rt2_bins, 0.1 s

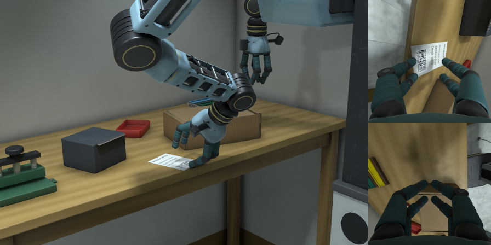R 531 -270 951, 3 -1 -100, -98 21 -3, 5, tips 19 -10 131, 19 11 131, -19 10 131, -19 -11 131. L 402 81 834, 61 21 -76, 72 25 65, 47, tips 18 30 131, 19 -32 131, -19 -32 131, -19 29 131. Base. Camera -599 816 1274, 78 -56 -28, -59 -81 -2

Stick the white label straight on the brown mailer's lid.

0 128 128 128 128 128 128 244 128 128 128 128 128 128 128 128 128 128 128 128 129 128 128 128 128 128 182 128 128 128 128 129 128 128 130 128 128 128 128 128 128 128
